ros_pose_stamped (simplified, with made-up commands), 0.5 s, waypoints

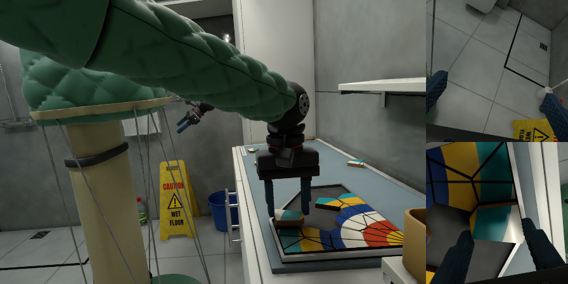R 553 -391 55, -1 0 -100, -99 -13 1, 56. L 65 432 122, -82 -14 -55, -29 94 20, 110. Camera 515 -877 305, -20 96 -20, 98 18 -11
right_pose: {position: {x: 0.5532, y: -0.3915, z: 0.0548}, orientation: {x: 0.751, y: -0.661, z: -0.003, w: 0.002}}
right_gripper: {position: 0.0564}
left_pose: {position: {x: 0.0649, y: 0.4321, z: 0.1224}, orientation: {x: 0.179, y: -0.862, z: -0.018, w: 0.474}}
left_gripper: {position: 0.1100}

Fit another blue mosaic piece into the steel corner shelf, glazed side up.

right_pose: {position: {x: 0.5518, y: -0.3907, z: 0.0445}, orientation: {x: 0.748, y: -0.664, z: -0.003, w: -0.003}}
right_gripper: {position: 0.0473}
left_pose: {position: {x: 0.0641, y: 0.4324, z: 0.1224}, orientation: {x: 0.179, y: -0.862, z: -0.018, w: 0.474}}
